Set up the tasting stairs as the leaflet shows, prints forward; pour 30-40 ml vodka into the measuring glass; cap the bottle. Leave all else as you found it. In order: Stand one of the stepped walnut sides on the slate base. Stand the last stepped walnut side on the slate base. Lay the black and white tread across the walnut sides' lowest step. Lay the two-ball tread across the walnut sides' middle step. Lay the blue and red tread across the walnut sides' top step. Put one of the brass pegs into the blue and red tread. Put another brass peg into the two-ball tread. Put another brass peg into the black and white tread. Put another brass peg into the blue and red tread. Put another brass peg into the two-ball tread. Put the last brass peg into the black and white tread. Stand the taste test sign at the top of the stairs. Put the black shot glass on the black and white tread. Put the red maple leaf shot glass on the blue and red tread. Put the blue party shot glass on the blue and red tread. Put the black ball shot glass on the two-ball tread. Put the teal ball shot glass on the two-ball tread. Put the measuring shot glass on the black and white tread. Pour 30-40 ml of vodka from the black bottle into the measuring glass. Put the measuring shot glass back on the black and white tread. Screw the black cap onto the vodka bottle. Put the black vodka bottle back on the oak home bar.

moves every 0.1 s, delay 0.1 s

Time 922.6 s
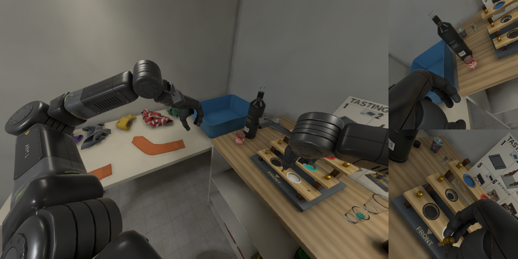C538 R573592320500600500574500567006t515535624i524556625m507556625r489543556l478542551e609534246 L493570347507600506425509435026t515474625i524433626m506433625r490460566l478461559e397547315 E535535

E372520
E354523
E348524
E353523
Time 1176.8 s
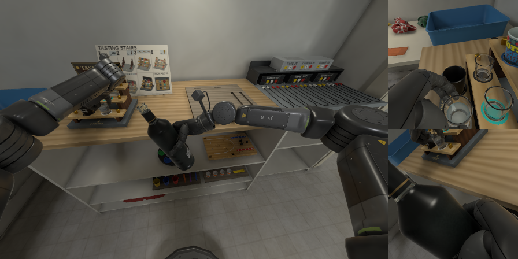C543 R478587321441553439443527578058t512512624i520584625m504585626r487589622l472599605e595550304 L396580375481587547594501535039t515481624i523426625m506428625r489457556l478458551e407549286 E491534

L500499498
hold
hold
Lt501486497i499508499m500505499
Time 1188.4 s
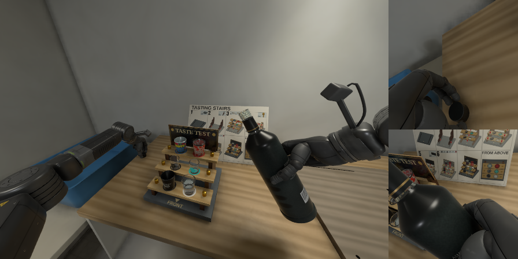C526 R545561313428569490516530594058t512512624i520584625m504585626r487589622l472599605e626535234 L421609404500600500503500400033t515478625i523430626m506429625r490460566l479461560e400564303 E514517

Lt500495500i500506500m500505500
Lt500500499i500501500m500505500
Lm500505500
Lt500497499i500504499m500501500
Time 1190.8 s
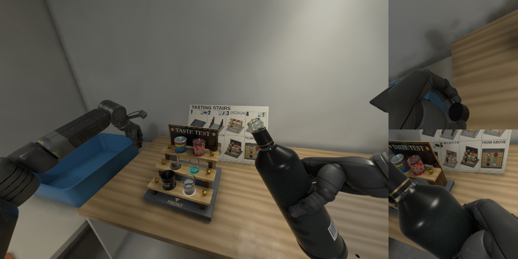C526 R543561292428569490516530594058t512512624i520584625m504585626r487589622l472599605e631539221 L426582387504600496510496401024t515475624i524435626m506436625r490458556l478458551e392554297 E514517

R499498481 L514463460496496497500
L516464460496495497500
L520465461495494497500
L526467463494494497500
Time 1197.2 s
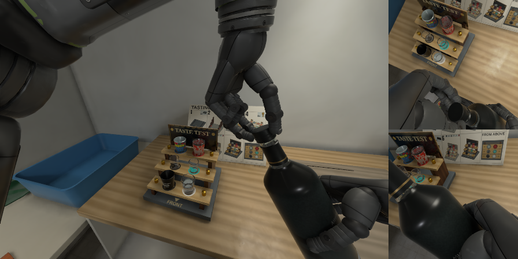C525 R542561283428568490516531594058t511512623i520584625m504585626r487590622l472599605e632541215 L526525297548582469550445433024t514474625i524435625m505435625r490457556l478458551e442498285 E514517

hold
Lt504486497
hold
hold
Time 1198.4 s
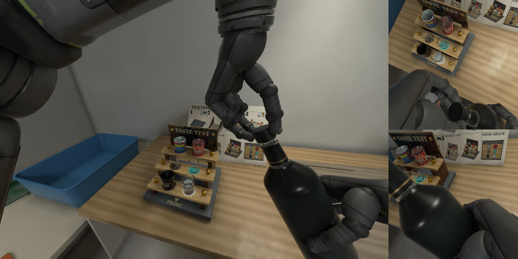C525 R542561283428568490516531594058t511512623i520584625m504585626r487590622l472599605e632541215 L526525297548582469550446433024t515474625i524435625m506436625r490457556l478458551e442498285 E514517

Li497520493m500516493r500500499
hold
Lt505465486l501500499
R499496499500499499500 L499501498502503499500
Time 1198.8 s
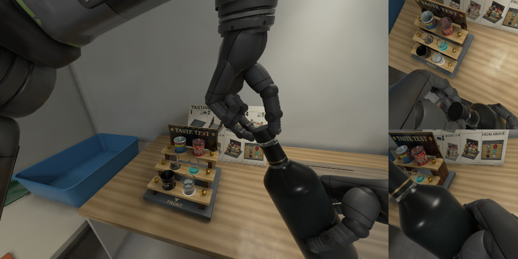C525 R542561283428568490516531594058t511512623i520584625m504585626r487590622l472599605e632541215 L526525297547583469549446432022t515473624i524435626m506436625r490457556l478458551e442498285 E514517

R499496499498497500500 L500501499509516494500
R499496500497494501500 L500500499517531488500e471510508
R498495500496492501500 L499500499523540484500
R498495500496491502500 L498500498525542484500
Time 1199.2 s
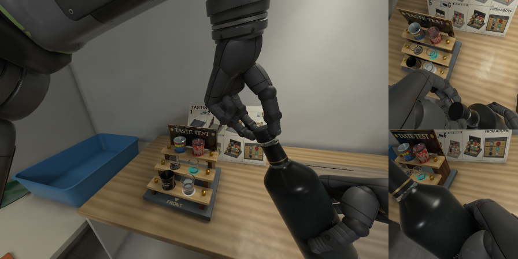C525 R542561283427567485511533594058t511512623i520584625m504585626r487590622l472599605e632542216 L526525297547582469529452417022t517473624i524435626m506436625r490457556l478458551e435500287 E514517

R499496499496491502500 L499500498525544483500
R500496499496492502500 L500501498524543484500e468535522
R500496500495492502500t508537492i501476497m500485497r500495500 L500501498525543483500
R499496500495492502500 L499500497525543483500t501465485m499514493
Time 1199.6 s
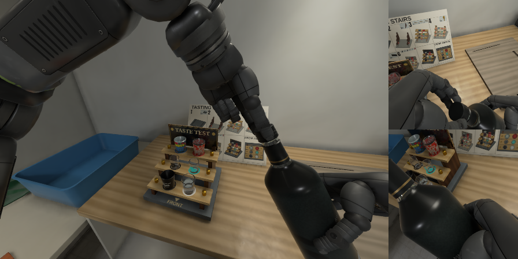C526 R543561282427562472499539592058t511512623i520584625m504585626r487590622l472599605e632543218 L526525297547582468465485408022t517473624i524435626m506437625r490457556l478458551e421512295 E514517

R499497500496492501500 L499501498525543483500
R499496499496492501500 L499501498525543483500e495549524
R499496499495491502500 L499501498525544483500
R499496499495491502500e499498509 L499500498524543483500
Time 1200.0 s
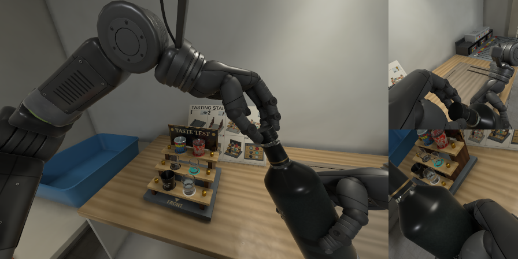C525 R543561282428557460487545588058t511512623i520584625m503585626r487590622l472599605e632543222 L526525297547582469419526447022t516473624i524435626m505436625r490457556l478458551e415531304 E514517

R500496499495492502500e498497509 L500501498524543483500
R500496499495492502500e498498510 L500501498524543483500
R499496499496492502500e497498512 L500500497525544483500
R499497500496492502500e497498512 L500501497525544483500
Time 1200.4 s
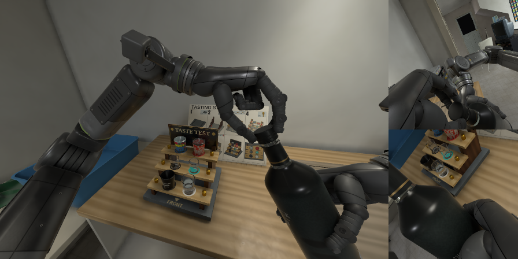C526 R543560281431550448474550583058t511512624i520584625m503585626r487590622l472599605e631543226 L526525296547582468416553514022t516473624i524435626m505436625r490457556l478458551e426549313 E514517

R499497500495492502500 L499501497524543483500t501466486i497521492m500515493
R499496499496492502500 L499501498523540484500
R499496499498495500500 L499501498515527490500
R498496499499498499500
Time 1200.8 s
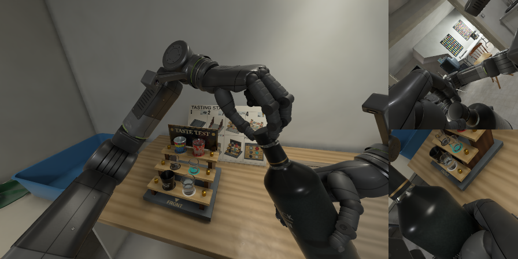C526 R543560281435544438463553576058t511512624i520584625m503585626r487590622l472599605e630543230 L526525296547582468457553573022t516473624i523435626m506436625r490457556l478458551e446554316 E514517

hold
hold
L499501500t501474491i498516495m500512495
Rt510537492 L500501501t500491498i500506499m500504499
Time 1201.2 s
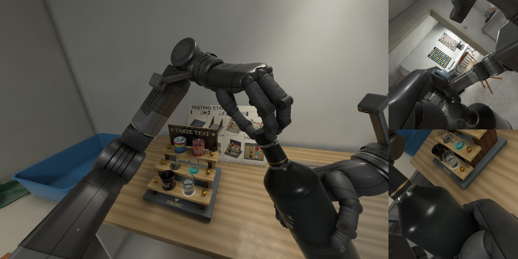C526 R543560281436543436461554575058t511512623i520584625m503585626r487590622l472599605e629543231 L526525296547582468466550579022t516473624i523435626m506436625r490457556l478458551e450553316 E514517

L500501500500499500500t500501500i500499500m500499500
R499497499501501499500 L499501499498496501500t500501500
R498497499502503498500 L498501498491483507500t500501500i499498500m500498500e477503501
R498496499504506496500 L498500498482469512500t500501500i499498500m500498500
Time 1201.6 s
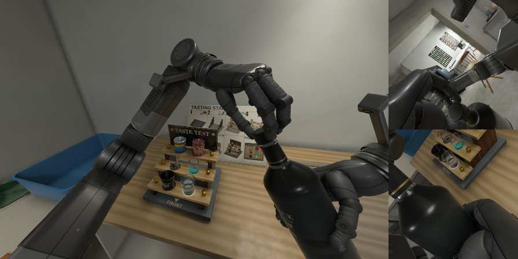C526 R543560281436543437462554575058t512512624i520584625m503585626r487590622l472599605e629543231 L526525297547582468463551578026t515475624i524434626m506435625r490457556l478458551e449554316 E514517

R498496499505507496500 L497499498477460515500t500504500i500494500m500494500r500501501l500501501
R499497499505508496500 L497499499476457516500t500506500i500493500m500493500r500503503e446487492
R500498499505508496500t506537492 L498498498476457516500t500504500i501495500r500502506l500501504
R500497499505508496500 L498498498476457515500t500501500l501503505
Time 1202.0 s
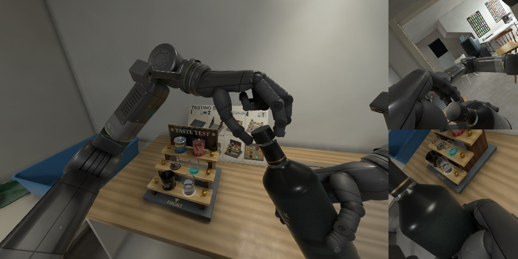C526 R543560281433548444470551581058t513512624i520584625m504585626r487589622l472599605e631543227 L526526296546583468428556540032t515478624i523430626m506431625r490458556l478459551e431552315 E514517

R499497499504508496500 L499498498476457515500m501499500r500500503l501502506
R499497500504508496500 L499498499476457516500r500500502
R500497500505508495500 L498498499476457516500r500500502l500499503e486447473
R500497499505508495500 L498498499476456516500r500500502l500500502
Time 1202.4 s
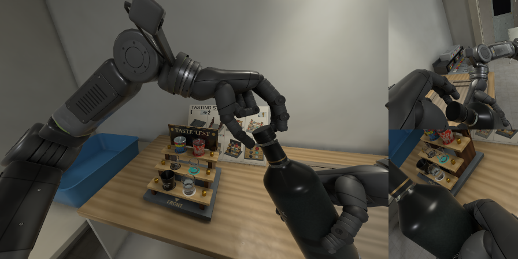C526 R543560282429555457483546587058t512512624i520584625m504585626r487589622l472599605e632543223 L526526296547582468414535463039t515480624i524426626m506427625r490460562l479461557e416536307 E514517

R499497499505508496500 L499497498476457516500r500500502
R499498499504508496500 L500498498476457516500r500500502
R500497500504508496500 L500498499477457517500r500500502e526455476
R500497499505508496500 L500498499476457517500
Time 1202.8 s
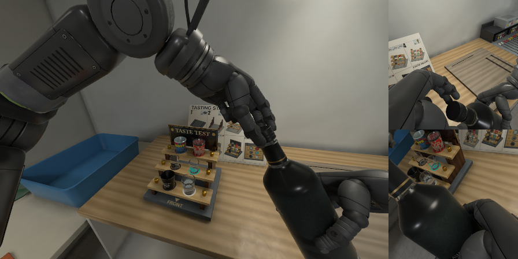C525 R542561282427561469496541591058t513512624i520584625m504585626r487589622l472599605e632542220 L526525297548582468450495413039t515480624i524426626m507426625r490460565l478461559e418516297 E514517

R499496499505508496500 L499498498476458517500
R499497499504508496500 L499499498476458517500e540471479
R499496499504508496500 L499499499476457517500
R499496499504507496500e500495494 L499499499478461515500
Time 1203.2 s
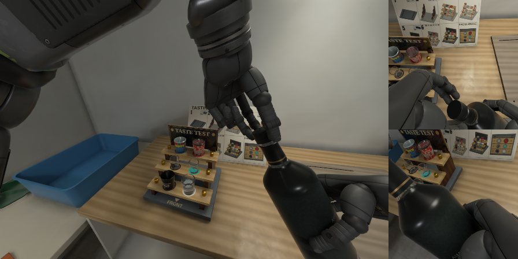C525 R542561283427566482508535593058t513512624i520584625m504585626r487589622l472599605e632542217 L526525297548582469513458410039t515480624i524426626m507426625r490460566l478461559e432502288 E514517

R498496499503504497500e500495496 L499499498486475510500
Rt505537492e499496499 L499499498494490504500
hold
hold
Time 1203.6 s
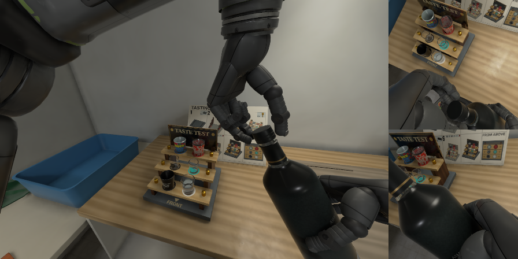C525 R542561283428568490515530594058t513512624i520584625m504585626r487589622l472599605e632541215 L526525297547583470551446433039t515480624i524426626m507426625r490460566l478461559e442497284 E514517

L499499499501502499500t500497500i500505499m500503500
L499499498502503499500t500495500i500507499m500505500
L498499498502503499500t500495500
L498499499501503499500t500495500i500505500m500505500
